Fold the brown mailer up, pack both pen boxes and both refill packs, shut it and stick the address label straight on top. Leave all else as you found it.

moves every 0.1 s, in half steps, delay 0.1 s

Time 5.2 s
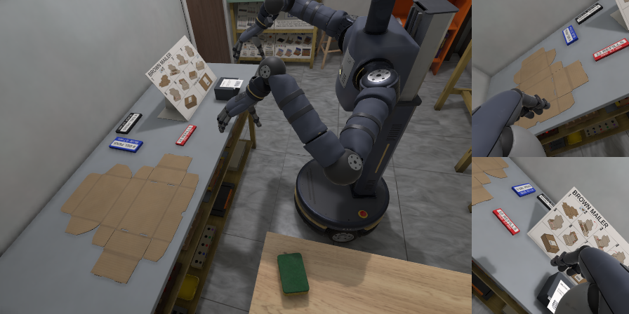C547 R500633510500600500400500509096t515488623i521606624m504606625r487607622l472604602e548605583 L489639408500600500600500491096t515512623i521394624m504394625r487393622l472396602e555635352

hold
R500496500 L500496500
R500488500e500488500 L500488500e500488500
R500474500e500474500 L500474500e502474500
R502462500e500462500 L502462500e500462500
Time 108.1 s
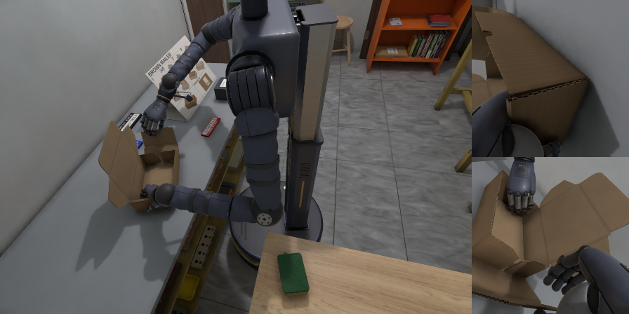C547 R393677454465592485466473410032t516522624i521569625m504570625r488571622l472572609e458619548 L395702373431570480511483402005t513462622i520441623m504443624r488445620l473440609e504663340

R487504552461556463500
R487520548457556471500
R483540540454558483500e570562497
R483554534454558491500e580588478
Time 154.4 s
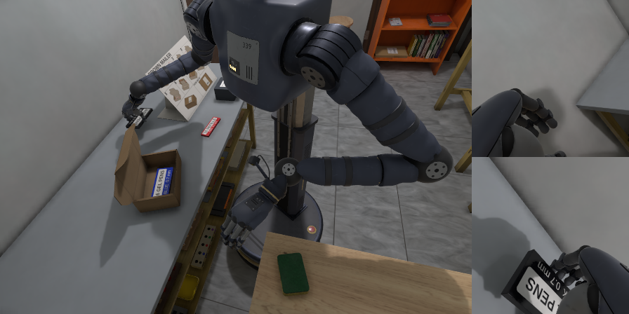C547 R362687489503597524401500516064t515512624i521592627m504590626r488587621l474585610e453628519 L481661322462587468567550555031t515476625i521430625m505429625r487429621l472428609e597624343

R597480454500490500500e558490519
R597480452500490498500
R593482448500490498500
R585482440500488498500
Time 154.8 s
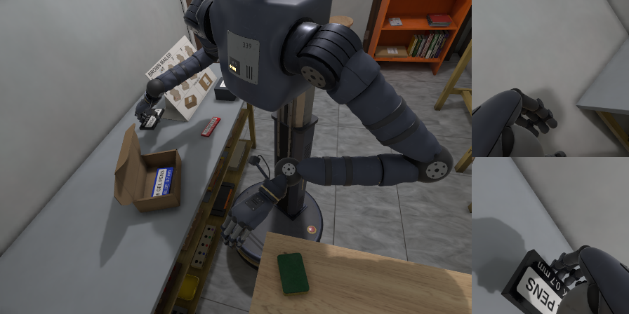C547 R383682479501597524400499508064t515512624i521592627m504590626r488587621l474585610e466627521 L481661322462587468567550555031t515476625i521430625m505429625r487429621l472428609e597624343

R571484425500488498500
R554486413500490498500e499530472
R534490403500490500500e477542456
R520492396500490500500e467552439
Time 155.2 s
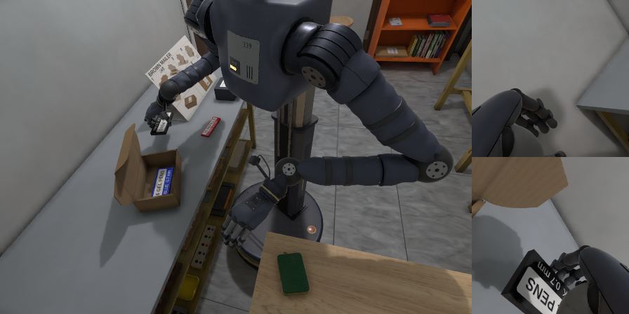C547 R397679462500597524400500500064t515512624i521592627m504590626r488587621l473586610e467633515 L482661322462587468567550555031t515476625i521430625m505429625r487429621l472428609e597624343

R512494392500492498500e463556425
R510494392500492498500e464554417
R510494392498490500500e468548415
R510494394498490500500e472542411
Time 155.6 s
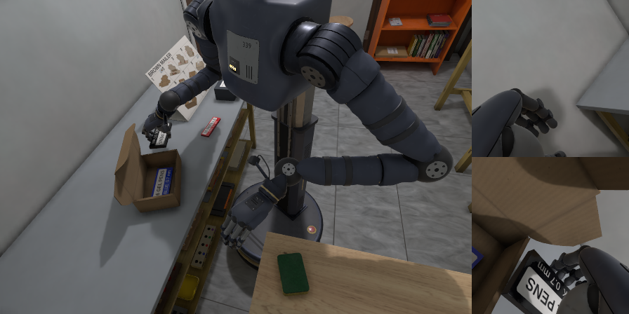C547 R400677438498597525400500493064t515512624i521592627m504590626r488587621l473586610e460645498 L481661322462587468567550555031t515476625i521430625m505429625r487429621l472428609e597624343

R510496394500492498500e474536407
R508498396500492498500
R506504400
R504510408498498500500
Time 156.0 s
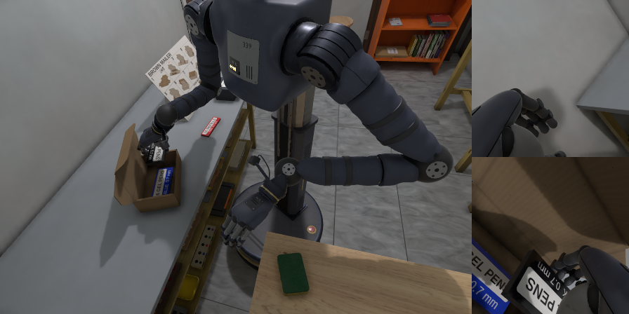C547 R402677415497597524401500487064t515512624i521592627m504590626r488587621l473586610e455651477 L481661322462587468567550555031t515476625i521430625m505429625r487429621l472428609e597624343

R504524420
R501538434
R499554460e490502476
R498566482e478496506
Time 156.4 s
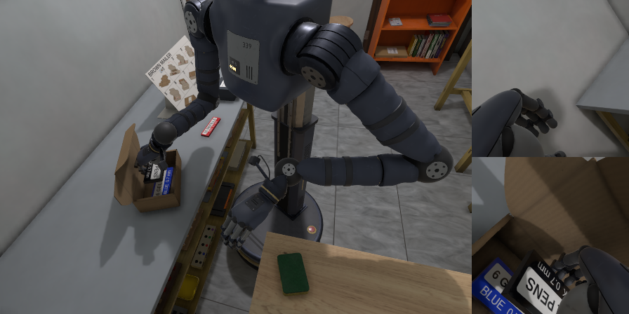C547 R402682400497597524401500487064t515512624i521592627m504590626r488587621l473586610e454653466 L481661322462587468567550555031t515476625i521430625m505429625r487429621l472428609e597624343

R498564496e484496514
R498556500
R498544500
R500532500
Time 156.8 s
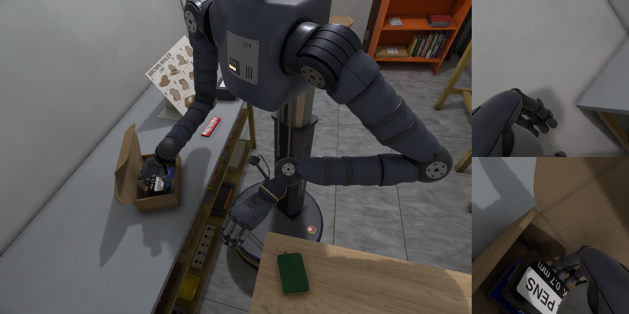C547 R402697398497597524401500487064t515512624i521592627m504590626r488587621l473586610e452652467 L481661322462587468567550555031t515476625i521430625m505429625r487429621l472428609e597624343

R502516500
hold
hold
Rt499515498i500498500m501487498
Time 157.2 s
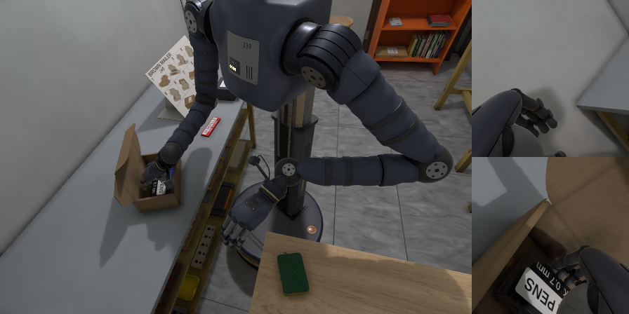C547 R402700398497597524401500487064t515512624i521592627m504590626r488587621l473587610e452652467 L481661322462587468567550555031t515476625i521430625m505429625r487429621l472428609e597624343

R500492500t499505500i500499500m500496500l500501500
R502458502t500499500i500501500m500501500r500501500
R504424504t500498500i500502500m500502500r500503500l500502499
R504412514t500497500i500502500m500503500r500504500l500503499
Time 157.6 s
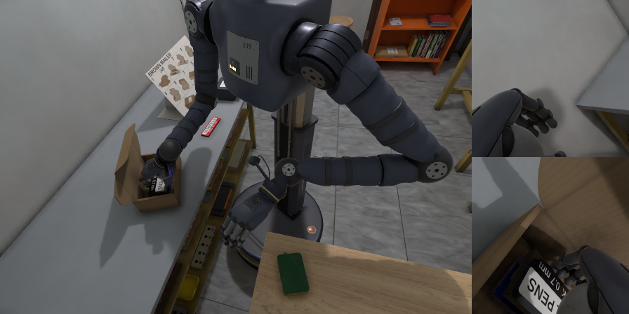C547 R402694398497597523401500487068t515510624i521593627m504592626r488588621l473587610e452652467 L481661322462587468567550555031t515476625i521430625m505429625r487429621l472428609e597624343

R503416530t500496500i500504500m500504500r500505500l500504499e486494520
R503442558502498500500t500489500i500507499r500507500l500506498
R502468584500496500500t500490500l499506498
R504484600496488500500i500502500
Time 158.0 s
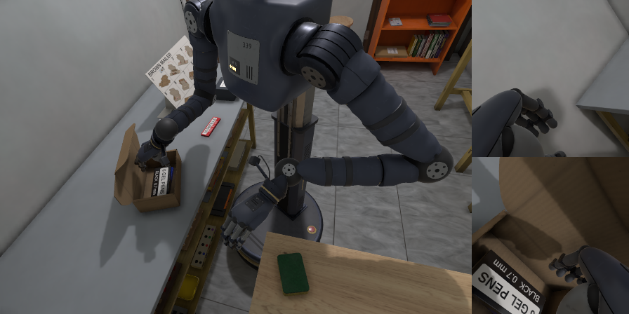C547 R403678410496597523401500485083t515500625i521600626m504596626r488596621l473594608e451650478 L481661322462587468567550555031t515476625i521430625m505429625r487429621l472428609e597624343

R508488604490480500500i500499500l499503499
R510490604488474500500i500499499
R508488598486468500500i500497499
R496482586484464500500
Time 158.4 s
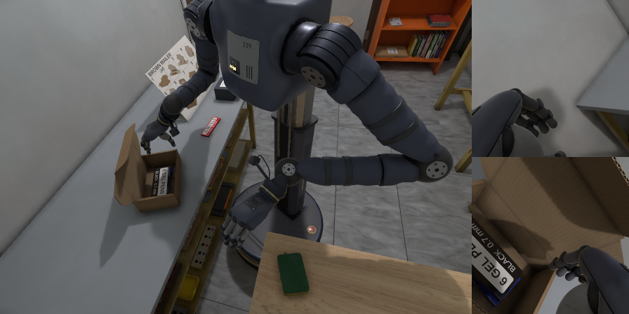C547 R404676429493599515405498470085t515497624i521598626m504596626r488596621l472596606e454641502 L481661322461587468567550555031t515476625i521430625m505429625r487429621l472428609e597624343

R485474574482460498500i500498500
R473470563480456498500e492354604
R463464551480454500500e495362576
R469470533484468502500e493404542
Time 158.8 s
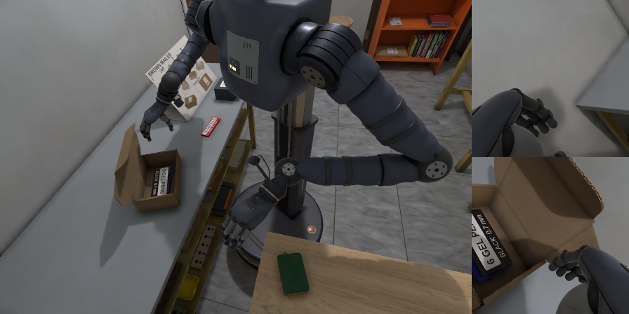C547 R399669445492600497421492439083t515497624i521596625m504596626r488596621l472597606e452604534 L481661322462587468567550555031t515476625i521430625m505429625r487429621l472428609e597624343

R486484512e496460514
R496498502498498500500e502496502
hold
hold
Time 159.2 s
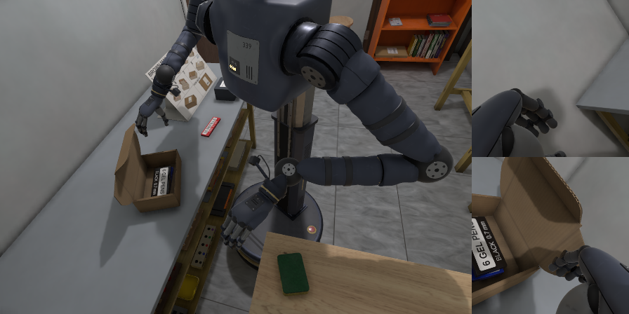C547 R397667447492599493426490434083t515497624i521596625m504596626r488597621l472597606e451599536 L481661322462587468567550555031t515476625i521430625m505429625r487429621l472428609e597624343

hold
B498500502
B494500505
B488500509
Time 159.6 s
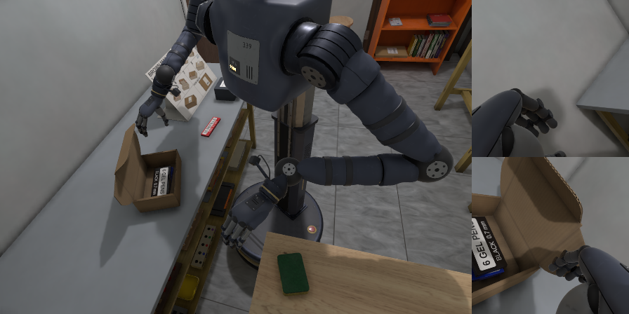C547 R398668446492599493426490434083t515497624i521596625m504596626r488597621l472597606e452599537 L483661322462587468567550555031t515476625i521430625m505429625r487429621l472428609e598624344

R504498502 B482500514
B477500518
B471499522
B466499526
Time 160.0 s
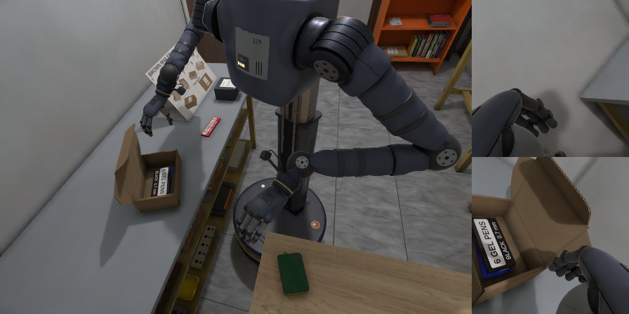C547 R404667447493599493429490430083t515497624i521596625m504596626r488597621l472597606e453599539 L496661327464587466564550559031t515476625i521430625m505429625r487429621l472428609e610624355

B461499529
B456499532
L504498502 B451498537
R502498500 B448498541
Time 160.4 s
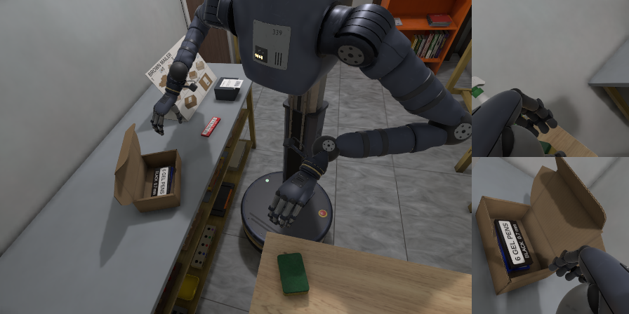C547 R417667448493599492437490423083t515497624i521596625m504596626r488597621l472597606e456599546 L520661339467587463557550565031t515476625i521430625m505429625r487429621l472428609e631624378

B444498542
B440498544
B437497548
B434497551
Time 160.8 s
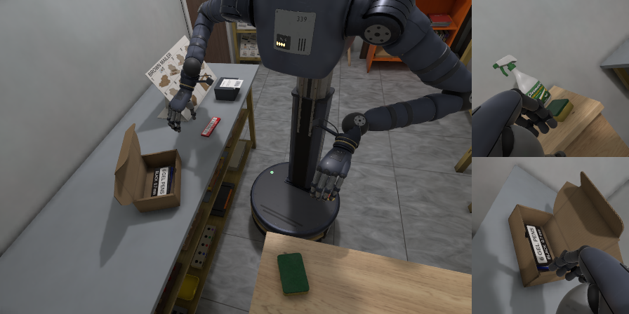C547 R431667452494599491446490416083t515497624i521596625m504596626r488597621l472597606e458599552 L546661355472587459550550571031t515476625i521430625m505429625r487429621l472428609e649624402

R500500502 B432497552
B430496553
B428496555
B427496554
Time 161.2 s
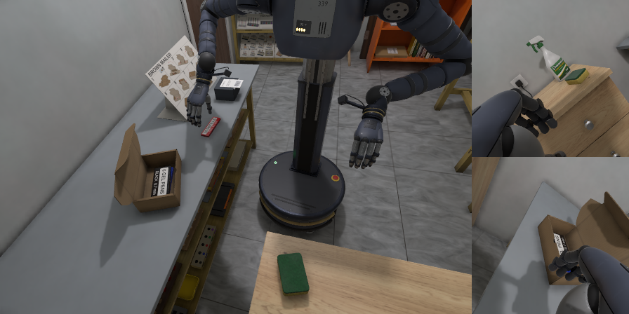C547 R450667458496599490461490409083t515497624i521596625m504596626r488597621l472597606e460599562 L580661382479587455537550578031t515476625i521430625m505429625r487429621l472428609e672624445

B427496555
B426496556
B426496555
B427496554
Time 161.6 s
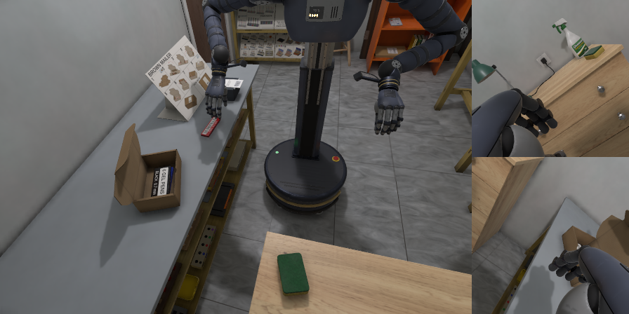C547 R468667470497599490477490403083t515497624i521596625m504596626r488597621l472597606e461599573 L609661417487587452523550583031t515476625i521430625m505429625r487429621l472428609e690624494

B429496553
B431496552
B433496551
B435497548
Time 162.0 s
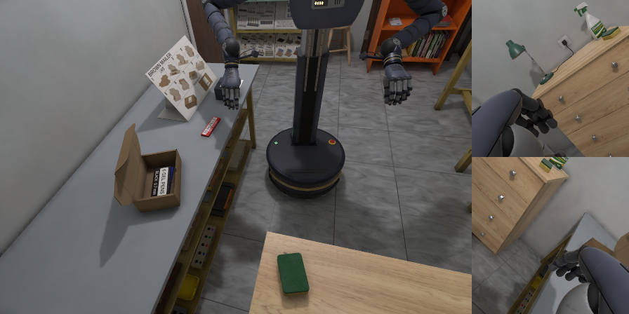C547 R486667485499599489495489401083t515497624i521596625m504596626r488597621l472597606e459599586 L634661459496587450507550586031t515476625i521430625m505429625r487429621l472428609e699624557

B437497546
B440497545
B444497542
B449498537
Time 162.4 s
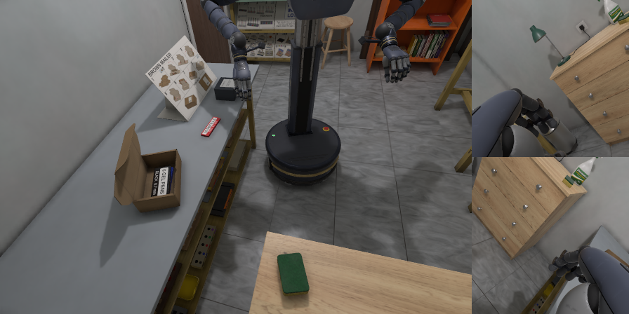C547 R495667497501599489507489401083t515497624i521596625m504596626r488597621l472597606e457599593 L645661490502587450497550586031t515476625i521430625m505429625r487429621l472428609e699624590

B453498534
B458498532
B462498528
B467499523
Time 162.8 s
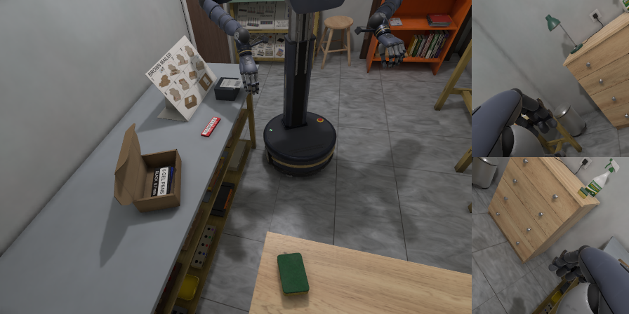C547 R503667509502599490519489402083t515497624i521596625m504596626r488597621l472597606e453599601 L653661520508587451486550585031t515476625i521430625m505429625r487429621l472428609e693624630

B473499518
R498500498 L498502496 B478499514
R498502498 B483499511
B489499507
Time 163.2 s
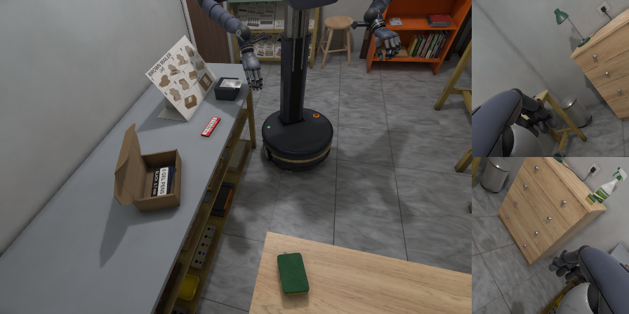C547 R506667516503599490524489404083t515497624i521596625m504596626r488597621l472597606e451599605 L655661534511587451482550585031t515476625i521430625m505429625r487429621l472428609e689624646

hold
hold
B500499500
B499499499
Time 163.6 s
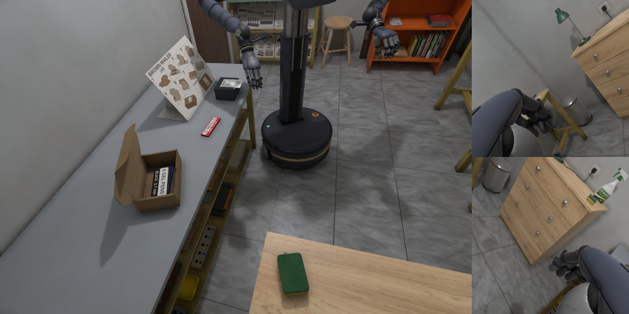C547 R506667517503599490524490404083t515497624i521596625m504596626r488597621l472597606e451599606 L655661534511587451482550585031t515476625i521430625m505429625r487429621l472428609e689624647

L500498502 B498499496
B497499494
B497499491
B497499489
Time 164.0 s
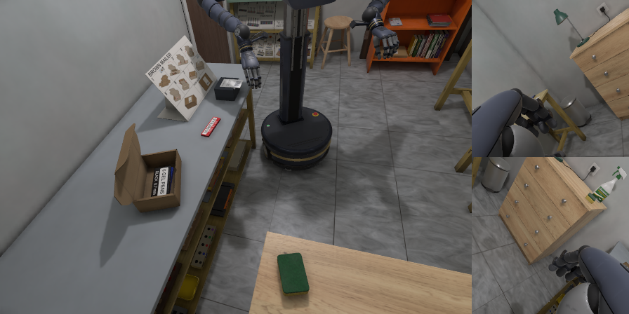C547 R504667519502599490523489403083t515497624i521596625m504596626r488597621l472597606e450599609 L653661534510587451483550585031t515476625i521430625m505429625r487429621l472428609e689624646

R500500498 B496499487
B495499486
B495499485
B495499484
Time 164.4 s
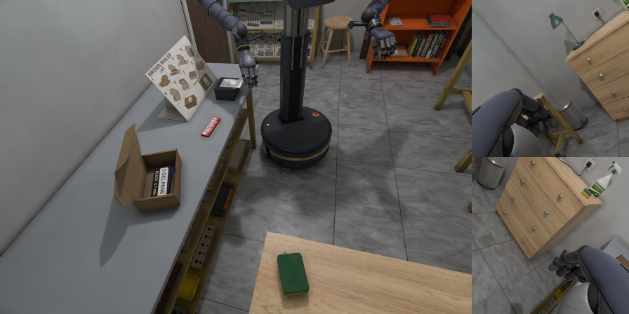C547 R500667523502599490519490402083t515497624i521596625m504596626r488597621l472597606e450599614 L650661533508587451486550586031t515476625i521430625m505429625r487429621l472428609e690624644

B494499483
B494499482
B494499482
B494499482
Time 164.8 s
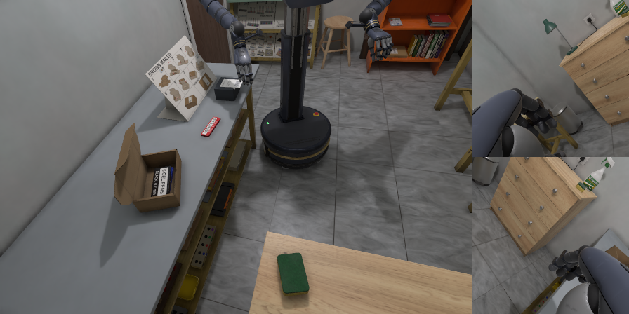C547 R494667530502599490514489402083t515497624i521596625m504596626r488597621l472597606e449599625 L645661532506587450491550586031t515476625i521430625m505429625r487429621l472428609e691624640

B494499481
B494499480
B494499481
B494499482
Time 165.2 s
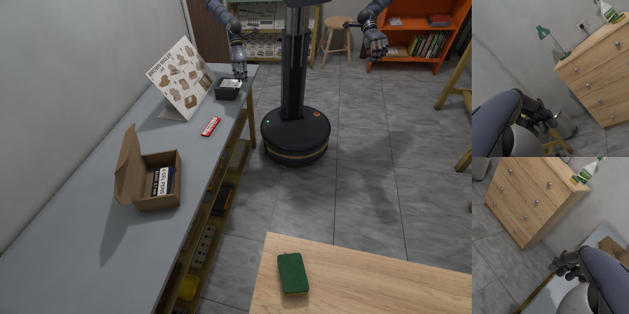C547 R489667537501599490509489401083t515497624i521596625m504596626r488597621l472597606e449599634 L640661531503587450495550587031t515476625i521430625m505429625r487429621l472428609e691624637

B494499483
B494499483
B495499484
B495499485
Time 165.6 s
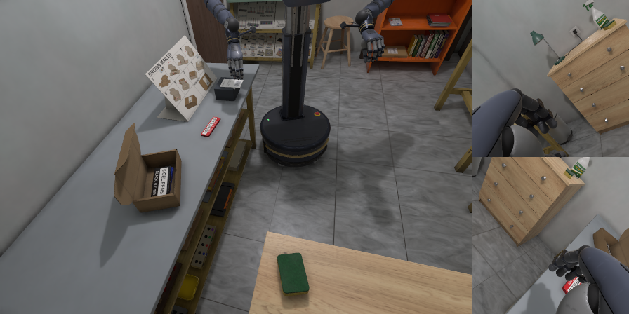C547 R485667544500599489504489401083t515497624i521596625m504596626r488597621l472597606e450599642 L635661530500587450500550587031t515476625i521430625m505429625r487429621l472428609e692624633

B495499488
B496499489
B496499490
B497499492
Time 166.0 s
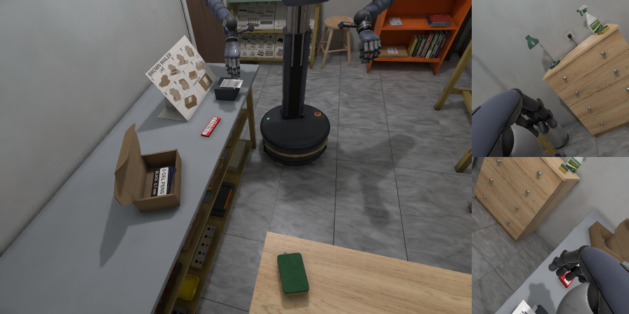C547 R483667548500599489501489401083t515497624i521596625m504596626r488597621l472597606e450599647 L632661530499587450502550587031t515476625i521430625m505429625r487429621l472428609e692624631

B498499494
B498499496
hold
hold
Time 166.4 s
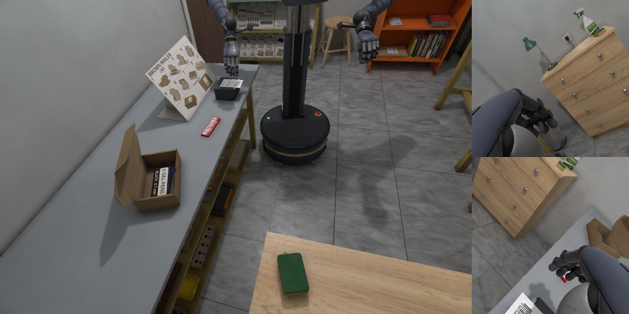C547 R481667550500599489499489401083t515497624i521596625m504596626r488597621l472597606e451599651 L630661530498587450504550587031t515476625i521430625m505429625r487429621l472428609e692624630

hold
hold
B500500500
hold
